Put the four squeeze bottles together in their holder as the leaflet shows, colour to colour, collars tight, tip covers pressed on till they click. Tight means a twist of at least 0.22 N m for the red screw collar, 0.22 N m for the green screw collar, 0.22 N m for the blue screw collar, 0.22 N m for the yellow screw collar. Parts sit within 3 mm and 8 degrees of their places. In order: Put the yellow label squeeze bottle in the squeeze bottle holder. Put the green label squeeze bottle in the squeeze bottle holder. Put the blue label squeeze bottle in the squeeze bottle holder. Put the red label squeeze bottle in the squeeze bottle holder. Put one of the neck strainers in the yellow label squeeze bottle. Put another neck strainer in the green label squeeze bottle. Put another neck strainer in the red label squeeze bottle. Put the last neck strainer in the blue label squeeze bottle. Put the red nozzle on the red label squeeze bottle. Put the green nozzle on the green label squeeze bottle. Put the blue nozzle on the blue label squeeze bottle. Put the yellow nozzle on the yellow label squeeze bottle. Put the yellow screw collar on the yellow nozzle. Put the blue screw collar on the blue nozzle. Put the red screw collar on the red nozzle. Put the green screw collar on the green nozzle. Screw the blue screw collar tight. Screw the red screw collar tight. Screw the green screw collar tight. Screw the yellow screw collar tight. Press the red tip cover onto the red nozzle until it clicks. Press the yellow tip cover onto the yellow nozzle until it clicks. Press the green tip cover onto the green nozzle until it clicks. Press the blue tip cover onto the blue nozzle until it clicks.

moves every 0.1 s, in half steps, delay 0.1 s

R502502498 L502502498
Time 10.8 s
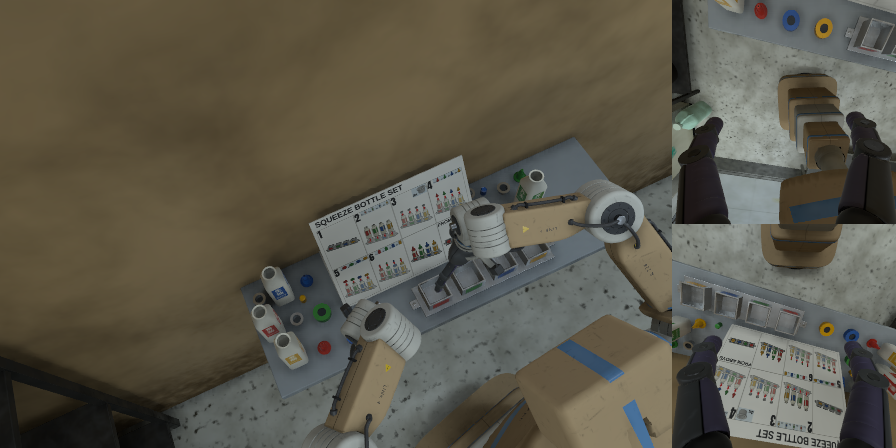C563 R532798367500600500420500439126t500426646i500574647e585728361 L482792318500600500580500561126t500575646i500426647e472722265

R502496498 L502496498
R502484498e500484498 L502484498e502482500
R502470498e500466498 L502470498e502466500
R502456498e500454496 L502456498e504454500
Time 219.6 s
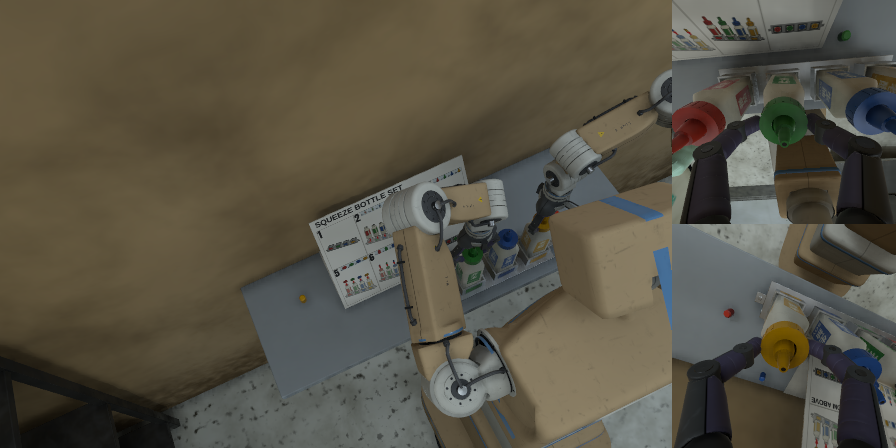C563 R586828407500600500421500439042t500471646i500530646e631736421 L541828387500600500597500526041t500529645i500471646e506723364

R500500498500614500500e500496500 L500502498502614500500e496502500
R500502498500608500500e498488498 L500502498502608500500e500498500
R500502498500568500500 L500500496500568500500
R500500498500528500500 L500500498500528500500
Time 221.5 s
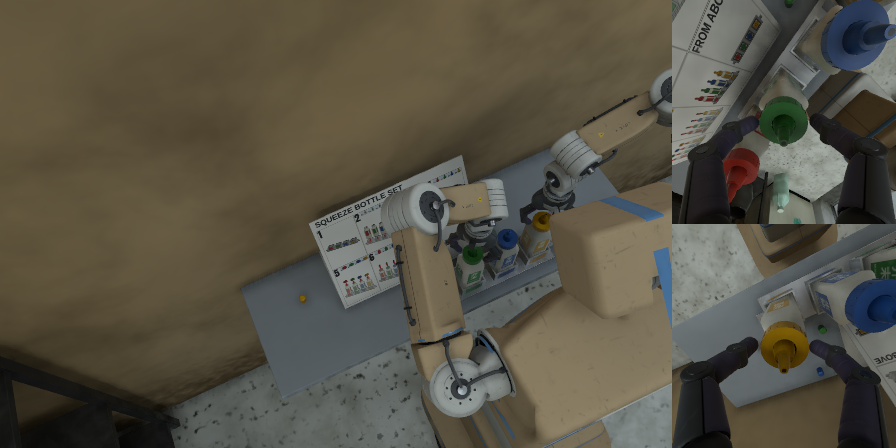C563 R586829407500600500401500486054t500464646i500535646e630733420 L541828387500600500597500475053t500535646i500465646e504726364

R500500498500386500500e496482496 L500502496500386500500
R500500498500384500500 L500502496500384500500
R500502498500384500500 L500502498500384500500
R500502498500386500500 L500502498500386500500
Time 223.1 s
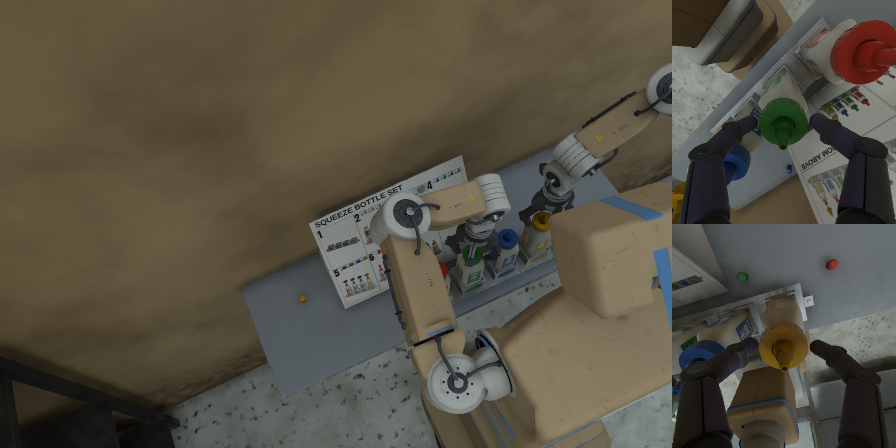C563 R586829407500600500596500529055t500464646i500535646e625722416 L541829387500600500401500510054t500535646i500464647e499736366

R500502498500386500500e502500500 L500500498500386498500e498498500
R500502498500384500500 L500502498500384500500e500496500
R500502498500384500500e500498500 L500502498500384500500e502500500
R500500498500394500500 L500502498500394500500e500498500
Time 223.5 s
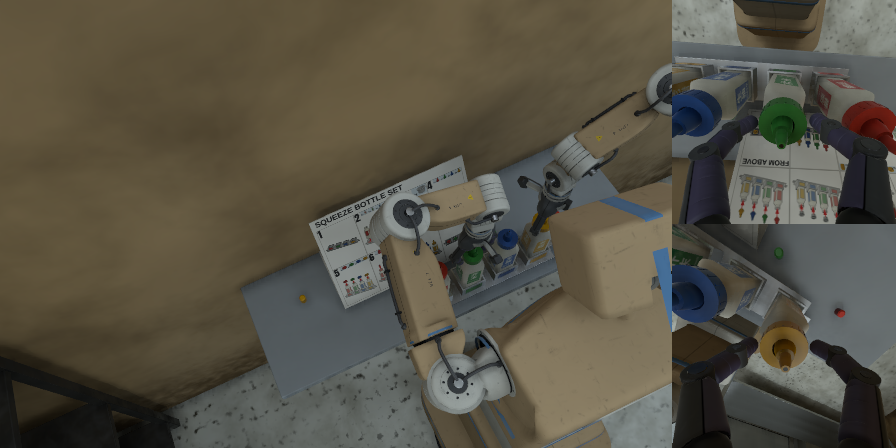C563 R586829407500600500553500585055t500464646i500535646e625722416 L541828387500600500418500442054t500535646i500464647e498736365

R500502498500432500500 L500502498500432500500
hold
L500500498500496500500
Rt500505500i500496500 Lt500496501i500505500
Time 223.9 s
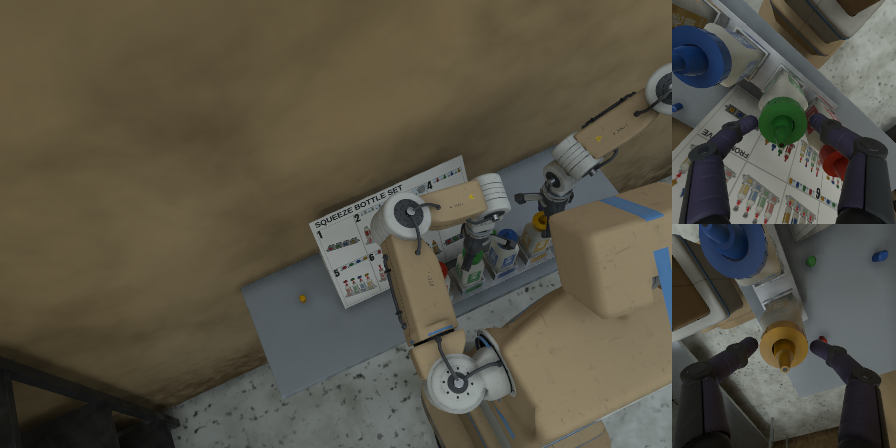C563 R586829407500600500504500600055t500464646i500535646e624721415 L541828387500600500457500410054t500535646i500464647e499736366

L500502498
Ri500496500 Lt500495500i500506499
Rt500504500i500496500 Lt500495500i500506500
Rt500499500i500496500 Lt500494500i500501500
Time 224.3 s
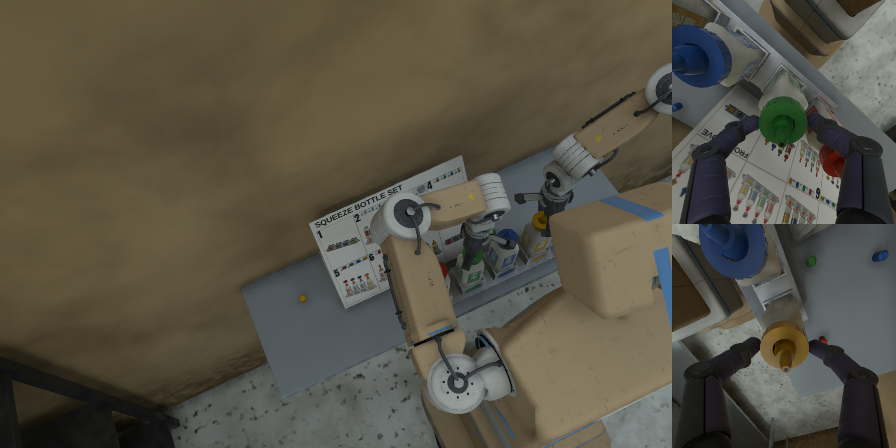C563 R586829407500600500505500600047t500469646i500532646e624721415 L541828388500600500457500410046t500531646i500469647e499736366

R500500498t500504499i500493499 Lt500495499i500508499
Rt500513496i500481495 Lt500487496i500522494
Rt500523493i500470490 Lt500479492i500534487
R500502498500506500500t500524492i500468488 L500502498500508500500t500477492i500535486
R500502498500544500500t500524493i500467488 L500500498500546500500t500476492i500536486
R500502498500588500500 L500500498500586500500e504476496
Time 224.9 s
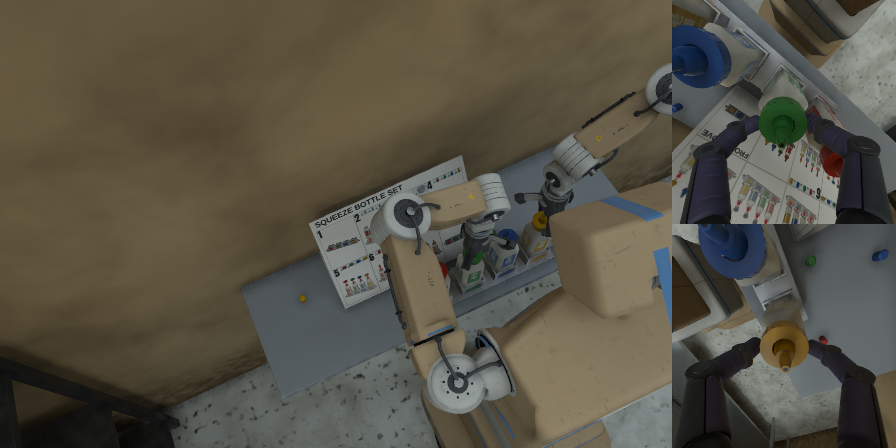C563 R586829407500600500506500600043t500471645i500530646e624721415 L541829387500600500455500411042t500528646i500470647e499736366

R500500498502610500500 L500500498500608500500
R500502498502616500500 L500500496500616500500
R500502498500614500500e507510507 L502500496500614500500
R500502498500614500500 L500502498500614500500
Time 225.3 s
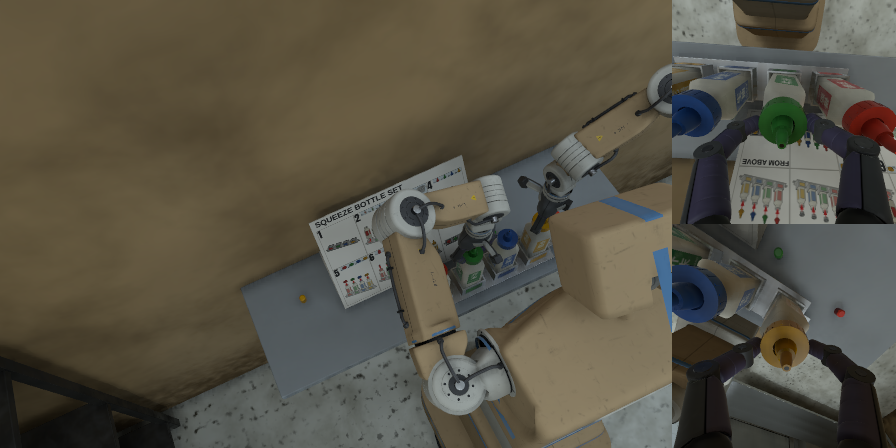C563 R586829407500600500570500572042t500471645i500530646e626724417 L541829387500600500408500461042t500528646i500470647e500732365

R500502498502616500500 L500502498500616500500e514470495
R502502498502614500500 L500500498500614500500
R502502498500614500500 L500500496500614500500
R500502498500616500500 L500502498500616500500
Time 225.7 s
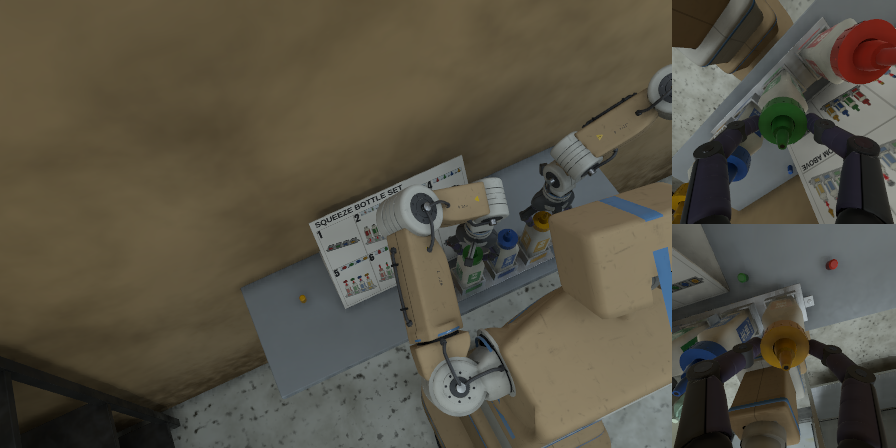C563 R586829407500600500600500498042t500471645i500530646e628727418 L541829387500600500408500540042t500528646i500470647e503727364

R500502498500614500500e506510505 L500502498500614500500
R500502498500614500500 L500502498500614500500e506492499
R500502496500614500500 L500500496500614500500
R500502498500614500500 L500502496500614500500e500500500
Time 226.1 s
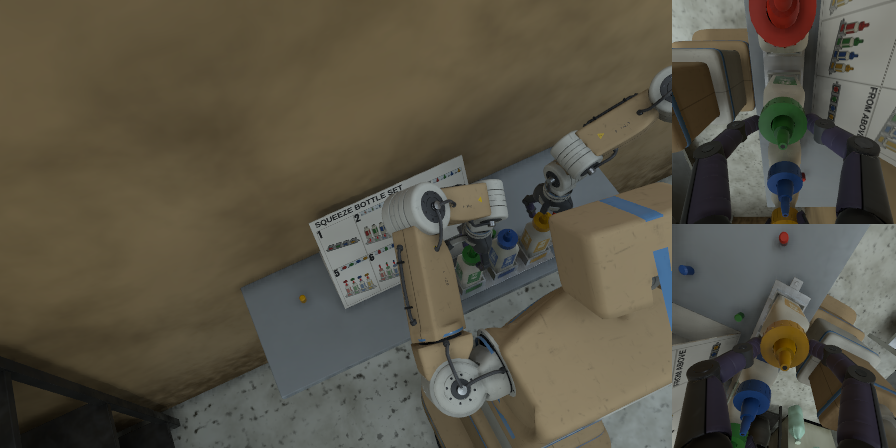C563 R586829407500600500566500425042t500471645i500530646e629730420 L541829387500600500468500595041t500528646i500470647e506724364

R500502498500614500500 L500502498500614500500e496502500
R500502498500614500500 L500502498500614500500e498500500
R500502498500614500500 L500502498500614500500e500498500
R500502498500614500500 L500502498500614500500e500498500
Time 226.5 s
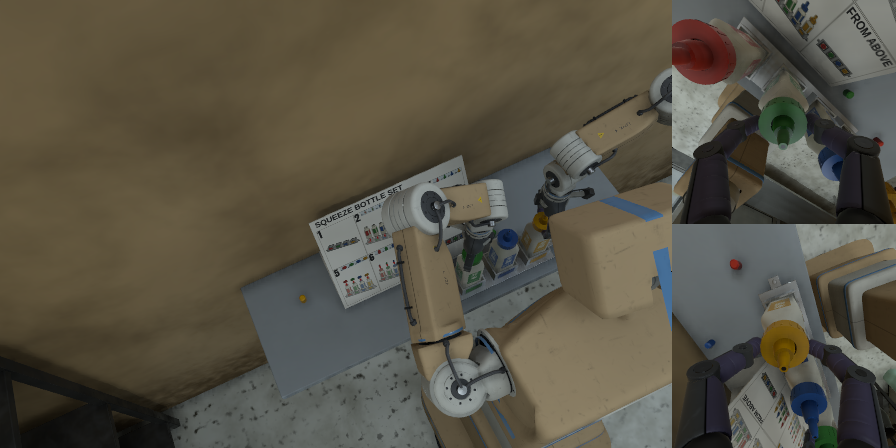C563 R586829407500600500490500400042t500471645i500530646e630734421 L541829387500600500547500588041t500528646i500470647e506724364

R500502498500614500500 L500502498500614500500e500500500
R500502496500616500500 L498500498502616500500
R500502496500616500500e500498500 L500500498502616500500e498500500
R500502498500614500500e498488498 L500502498500614500500
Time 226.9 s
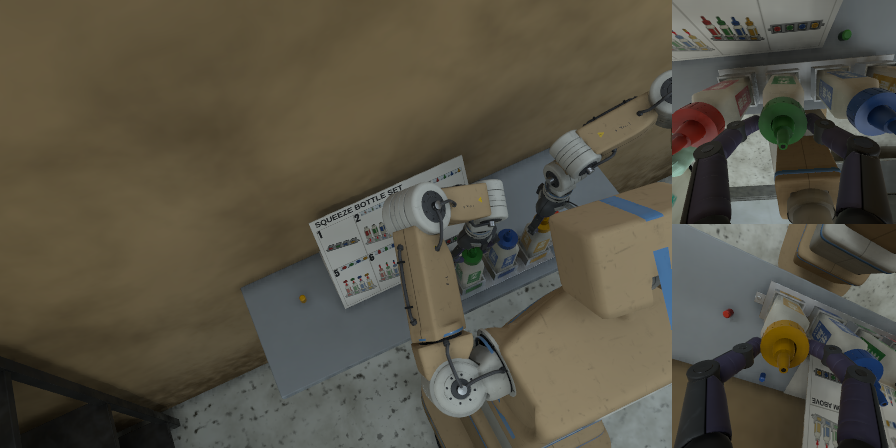C563 R586829407500600500421500439042t500471645i500530646e631737421 L541829387500600500597500526041t500528646i500470647e506723364

R500500498500614500500 L500502498500614500500e498502500
R500502498500606500500 L500502498500606502500
R500502498500570500500 L498500498500570500500
hold
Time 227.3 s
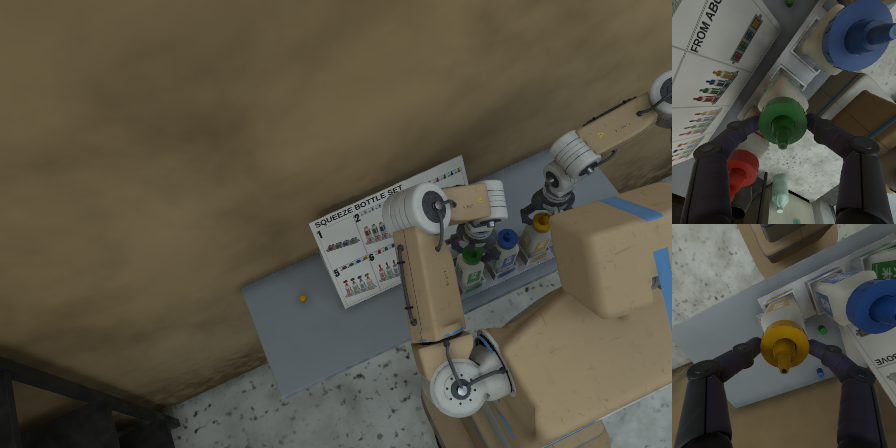C563 R586829407500600500401500515042t500471645i500530646e631736421 L541829387500600500585500448041t500528646i500470647e506723364

L498500498500504500500
R500500498500500500500
Rt500517495i500474492 Lt500482494i500527491
Rt500506498i500491498 Lt500494499i500510498
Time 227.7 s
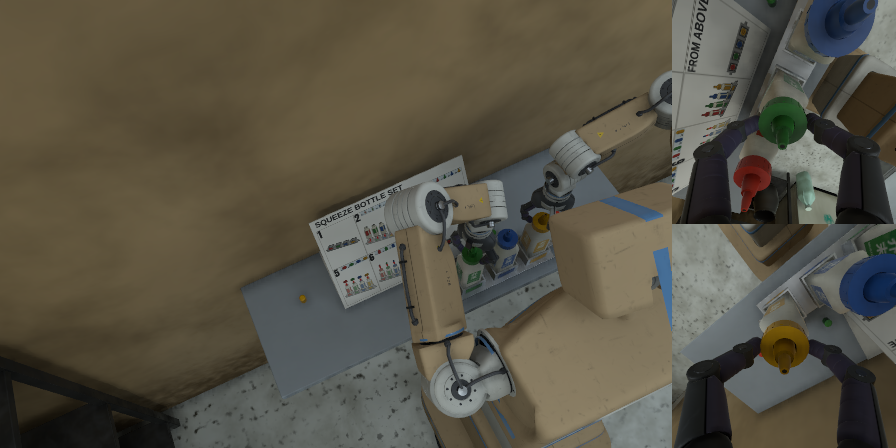C563 R586829407500600500404500527042t500471646i500530646e631737421 L541829387500600500578500438042t500528646i500470647e507723364

Rt500499500i500501500 Lt500501500i500499500
Rt500497500i500503500 Lt500503500i500497500
Rt500496500i500504500 Lt500504500i500495500
Lt500506500i500495500
Li500497500
Rt500498500 Lt500502500
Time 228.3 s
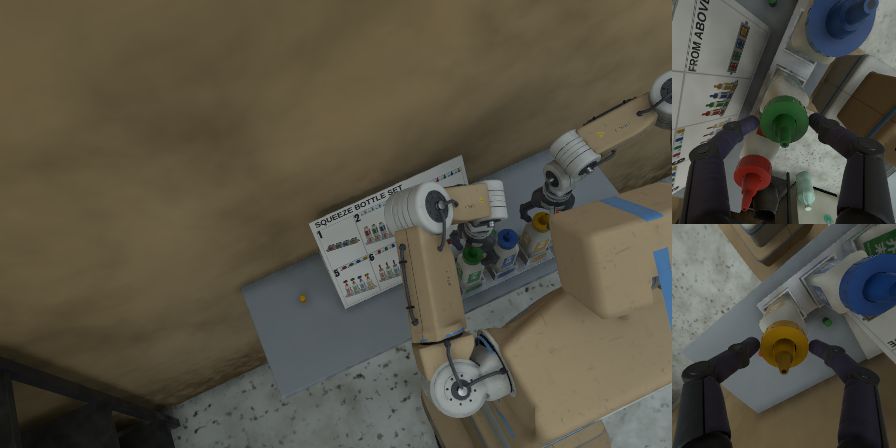C563 R586829407500600500404500527052t500466646i500534646e631737421 L541829387500600500579500438053t500535646i500465647e507723363

R500502496500492500500 L502502498502492500500
R500502496500454500500 L502502498500454500500
R500502498500414500500 L500502496500414500500
R500502498500392500500e494482495 L500502498500390500500
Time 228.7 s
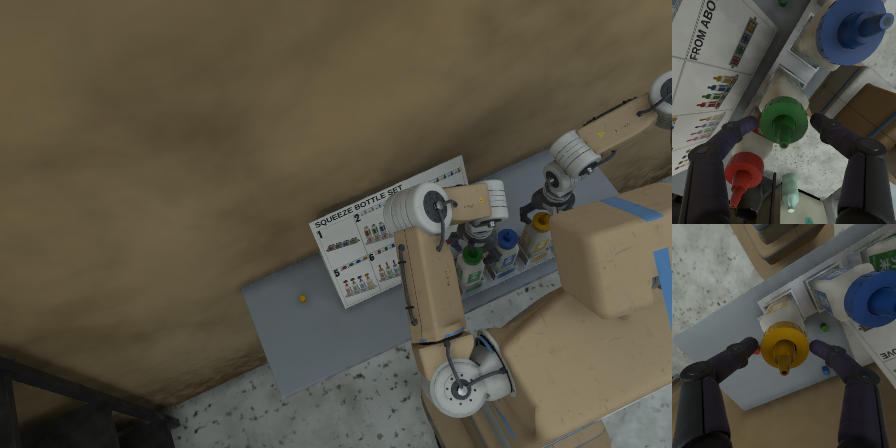C563 R586829407500600500400500506053t500465646i500535646e631737421 L541829388500600500590500456055t500536646i500464647e506723364

R500500498500384500500 L500502498500386500500
R500500498500382500500 L500502498500384500500
R500500498500384500500 L500502498500384500500
R500502498500386500500e496480496 L500502498500384500500
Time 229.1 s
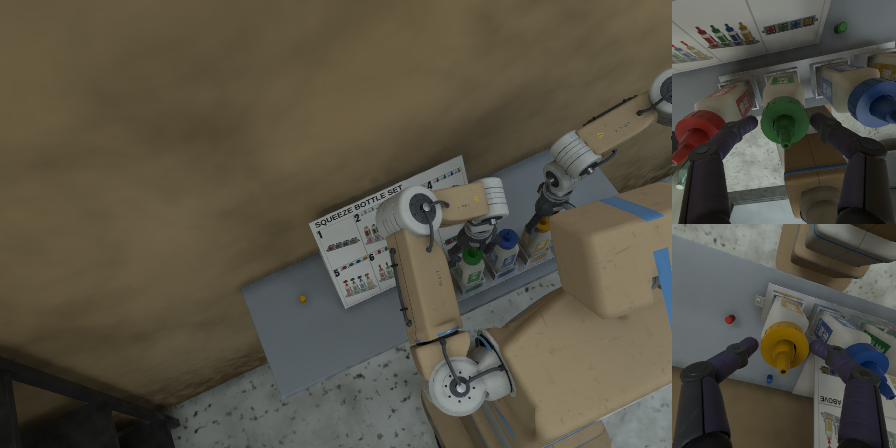C563 R586829407500600500428500431054t500465646i500535646e630734421 L541829387500600500593500536055t500536646i500464647e502728365

R500502498500388500500 L500502496500388500500
R500502498500386500500 L500502496500388500500
R500502498500384500500 L500502498500384500500
R500500498500384500500 L500502498500384502500
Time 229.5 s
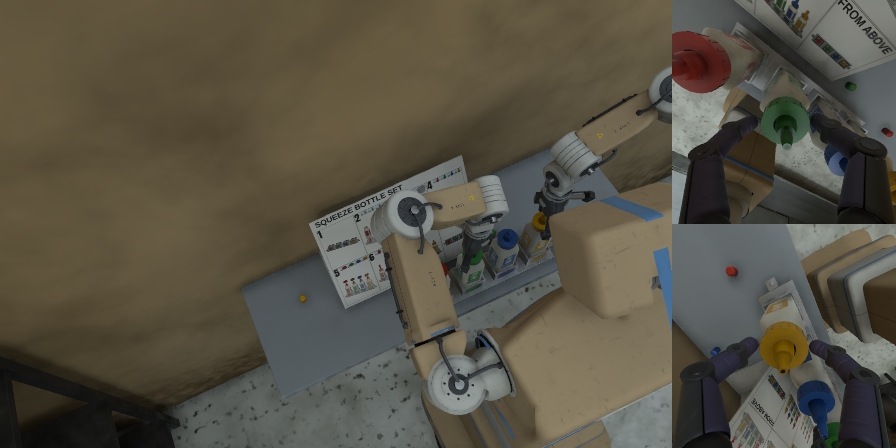C563 R586829407500600500501500400054t500465646i500535646e629731420 L541829387501600500538500593055t500536646i500464647e499733365

R500500498500386500500e493480491 L500502498500386502500e498512504
R500502496502384500500 L500502498500384500500e502500500
R500502498502386500500 L500500498500386500500
R500500498500388500500 L500500498500388500500e500498500
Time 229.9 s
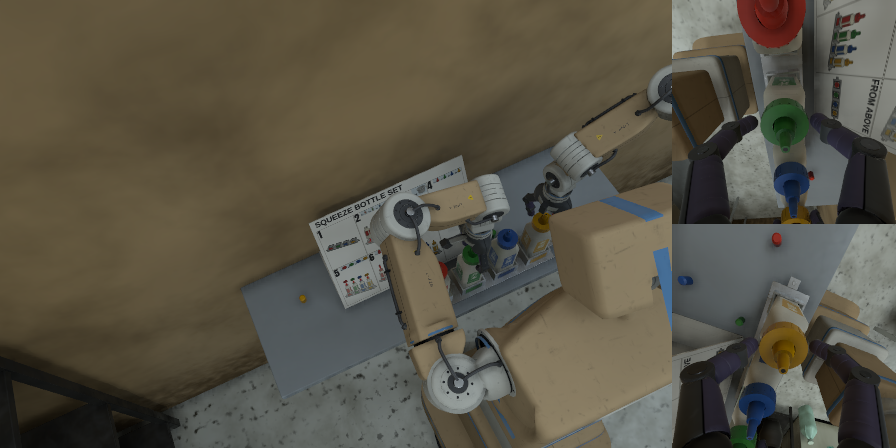C563 R586829407500600500581500441054t500465646i500535646e627727418 L541829387500600500449500586055t500536646i500464647e498737366

R500500498500386500500 L500502498500386500500
R500500498500384500500 L500502498500384500500e500498500
R500502498500386500500 L500502496500386500500e500498500
R500502498500384500500 L500500498500384500500e502490498
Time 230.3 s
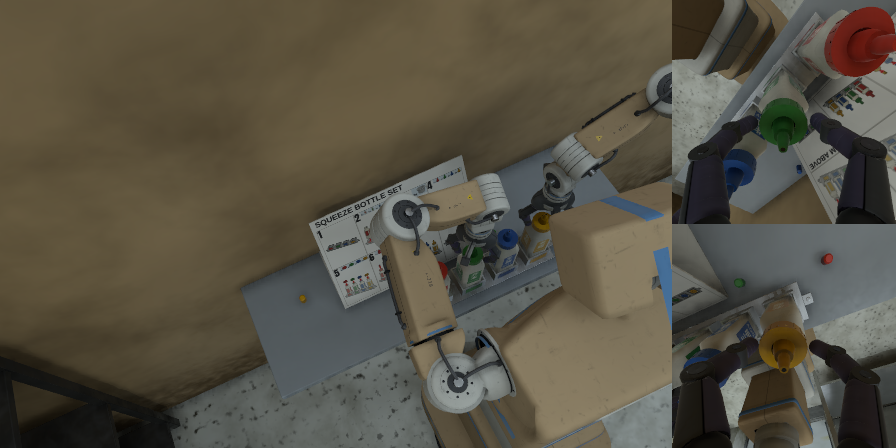C563 R586829407500600500598500518054t500465646i500535646e626724417 L541829387500600500402500521055t500536646i500464647e498737366

R500502498500384500500 L502502498500384500500e500498500
R500500498500388500500e502498500 L500502498500388500500e498502500
R500500500500386500500 L500500498500386500500e498498500
R502502498500384500500 L500502498500384500500
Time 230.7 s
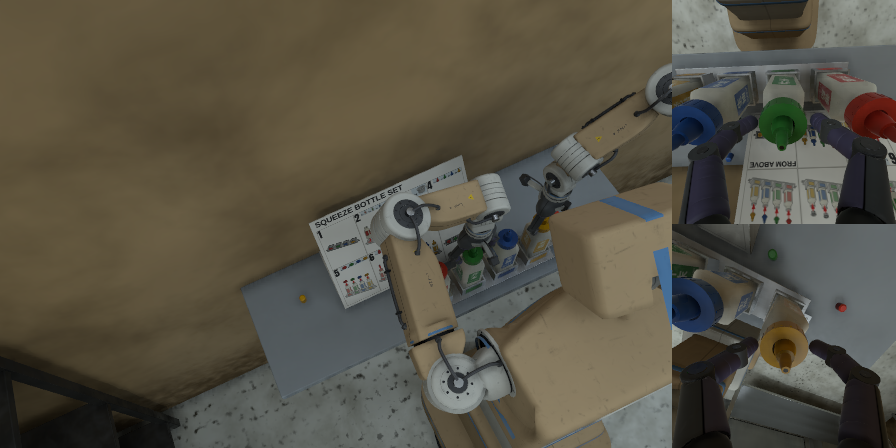C563 R586829407500600500562500578054t500465646i500535646e625722416 L541829387500600500413500451055t500536646i500464647e499737366

R500500498500392500500 L500502498500392500500e500498500
R500500498500432500500 L500502498500432498500
R500502498 L500500498502472500500e502488498
R500502498500496500500
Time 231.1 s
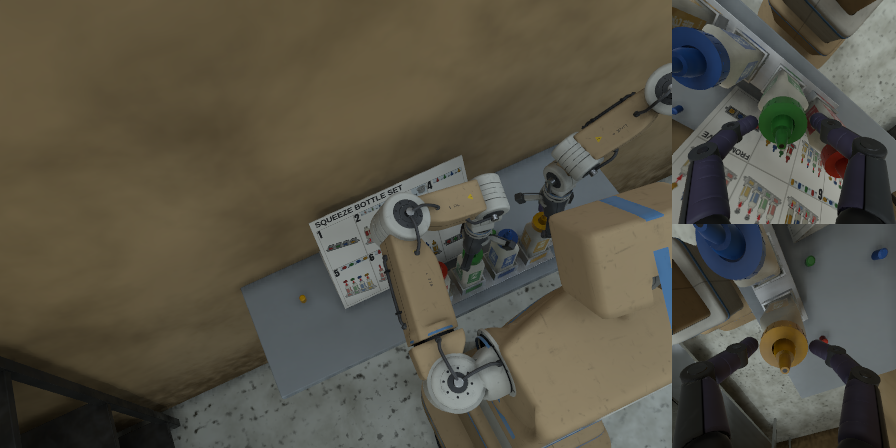C563 R586829407500600500505500600054t500465646i500535646e624721415 L541829387500600500458500409055t500536646i500464647e498736366

R500502498500500500500t500504500i500496500 Lt500495500i500505500
hold
Rt500504500i500495500 L500502498t500495500i500505500
Rt500504500i500496500 Lt500495500i500505500
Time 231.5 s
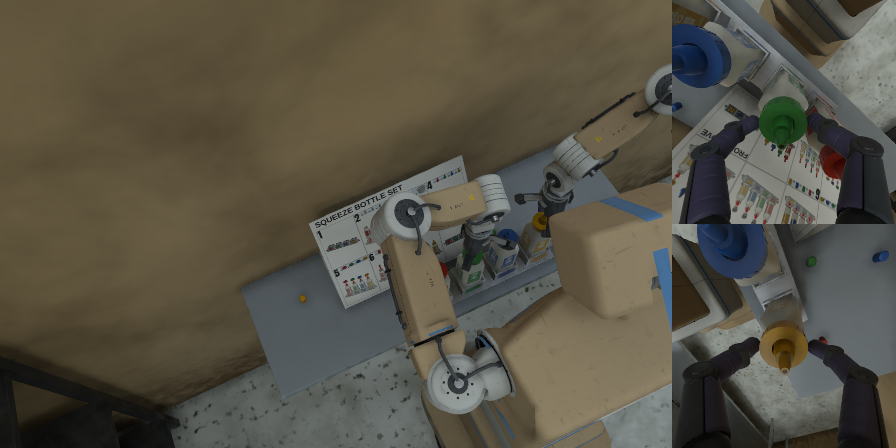C563 R586829407500600500504500600047t500468646i500531646e624721415 L541829387500600500458500409047t500532646i500468647e499736366

Rt500499500i500496500 Lt500499500i500501500
Rt500504499i500494499 Lt500491498i500514497
Rt500513497i500481495 Lt500483495i500527492
Rt500522493i500470489 Lt500476491i500535486
R500500498500508500500t500523493i500468488 L500502498500508500500t500477492i500534487
R500500498500546500500t500524492i500467487 L500502498500546500500t500476492i500535487
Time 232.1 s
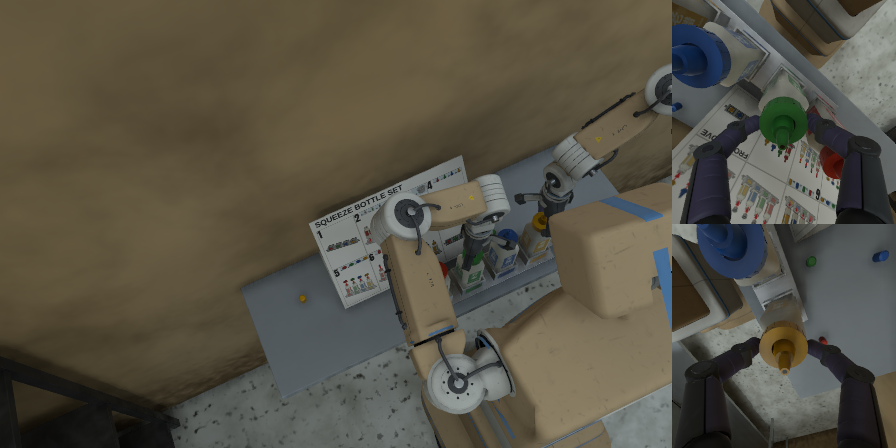C563 R586829407500600500505500600042t500470645i500529646e624721415 L541829387500600500457500409042t500529646i500470647e499736366

R500502498500586500500 L500500498500588500500
R500502498500608500500 L500500498500610500500e510472497
R500500498500616500500t500523493 L500502496500616500500
R500502498502614500500e505510507 L500502498500614500500
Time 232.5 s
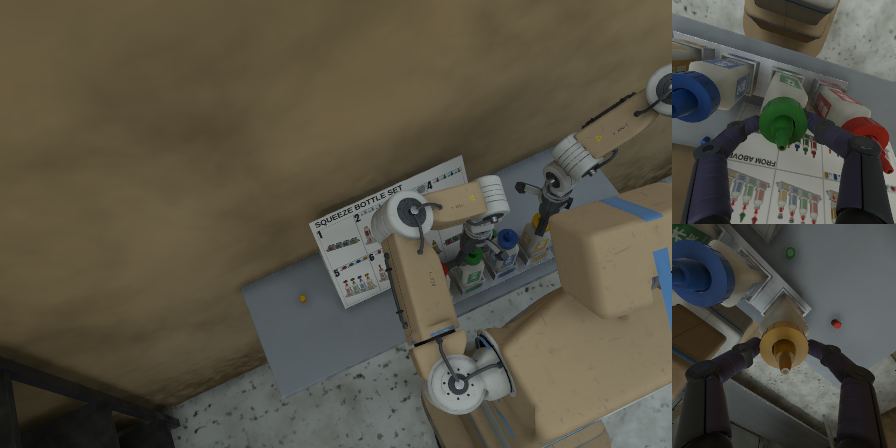C563 R586829407500600500553500585042t500471645i500529646e626723416 L541829387500600500418500443042t500529646i500470646e500733365

R500502498502616500500 L500502498500616500500
R500502498500614500500 L500502498500614500500
R500502498500618500500 L500500496500616502500
R500502498500616500500e506510505 L500502496500616502500e518474496
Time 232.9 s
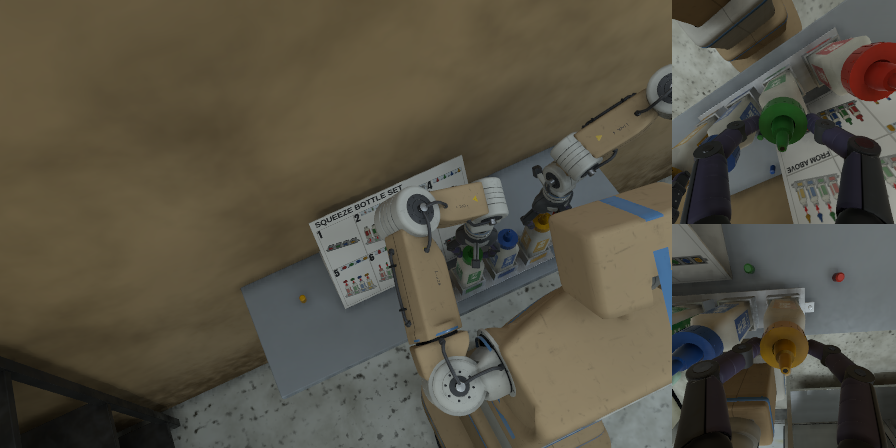C563 R586829407500600500598500519042t500471645i500529646e627727418 L541829388500600500402500520042t500529646i500470646e502729365

R500502496500614500500 L500502498500614500500
R500502496500616500500 L500502498500616500500
R500502498500614500500 L500502498500614500500e506488497
R500502498500616500500 L500502498500616500500e498500500
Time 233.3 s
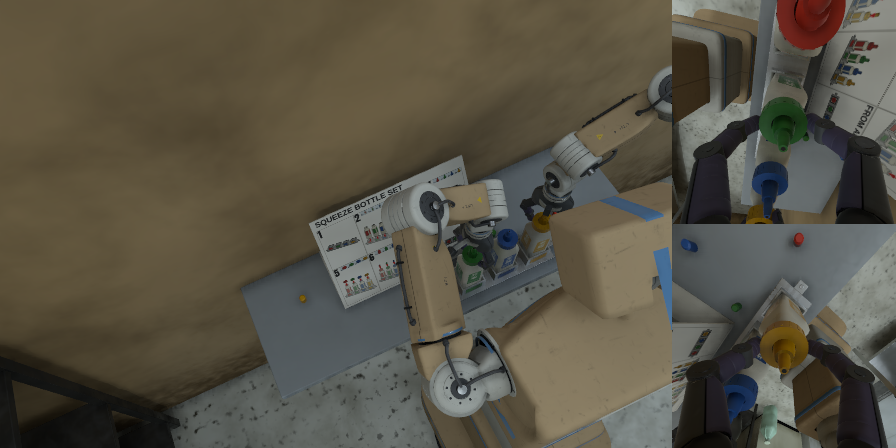C563 R586829407500600500581500441042t500471645i500529646e628730419 L541829387500600500448500586042t500529646i500470646e506725364

R500500498500614500500 L500502496500614500500
R500502498500616500500 L500502496502614500500e496502500
R500502498500614500500 L500502498502614500500
R500502498500614500500e502508502 L500502498500616500500e496502500
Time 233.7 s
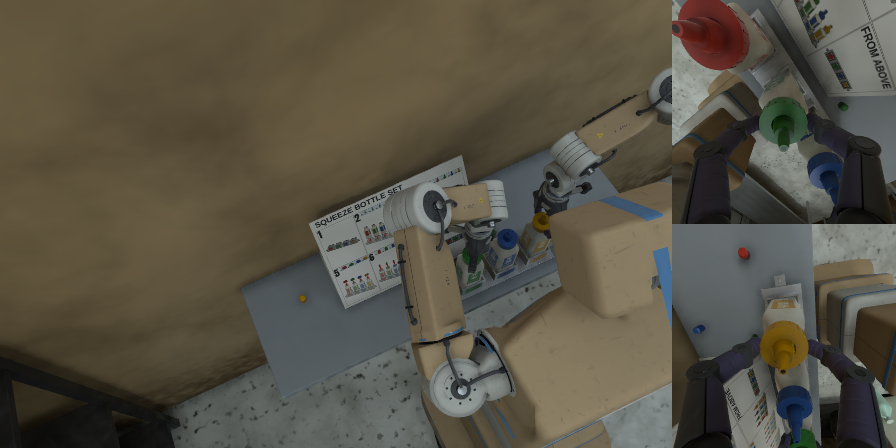C563 R586830407500600500511500401042t500471645i500529646e630733420 L541829387500600500528500596042t500529646i500470646e506724364

R500502498500614500500 L500502498500614500500e498500500
R500500498500614500500 L500502498500614500500e496504502
R500500498500614500500 L498502498500614500500
R500502498500616500500 L500502498500616500500e500498500
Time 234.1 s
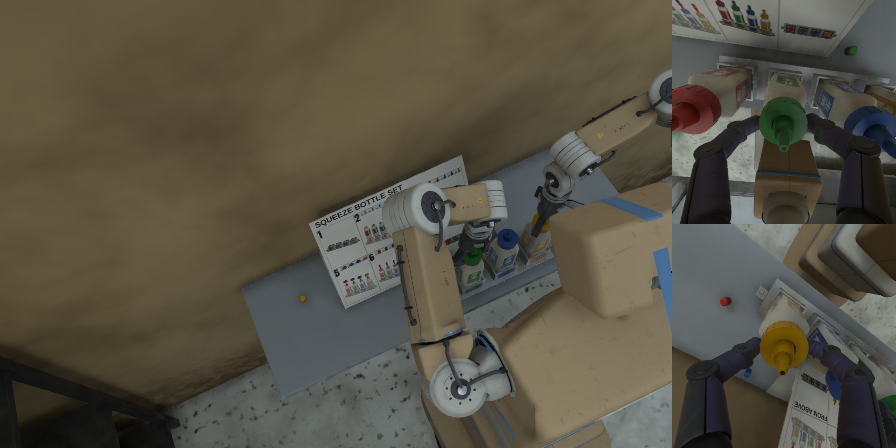C563 R586830407500600500435500424042t500471645i500529646e630735421 L541830387500600500589500545042t500529646i500470646e506725364

R500502498500616500500e500498500 L500502498502616500500e498502500
R500502498500614500500e498492498 L500502498502614500500e498502500
R500502496500608500500 L500502498500608500500e500500500
R500502498500568500500 L500500498500568500500
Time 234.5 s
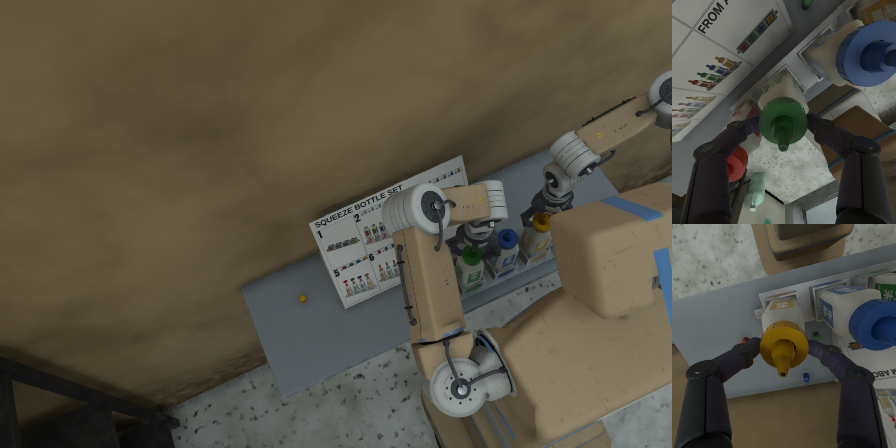C563 R586830407500600500400500497042t500471645i500529646e630736421 L541830387500600500593500464042t500529646i500470646e506724364

R500500498500528500500 L500500498500528500500
hold
hold
hold
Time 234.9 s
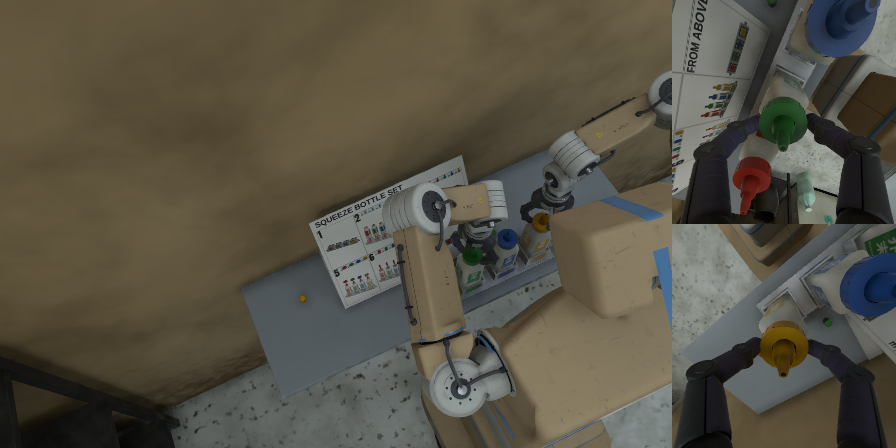C563 R586830407500600500404500527042t500471645i500529646e631737421 L541830387500600500579500438042t500529646i500470646e506724364

hold
hold
L498500496
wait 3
Rt500512497i500482495 Lt500488497i500519495
Rt500499500i500499500 Lt500500501i500501500
Rt500498500i500502500 Lt500502500i500498500
Rt500496500i500504500 Lt500504500i500496500
Rt500497500i500504500 L500502498t500505499i500495500
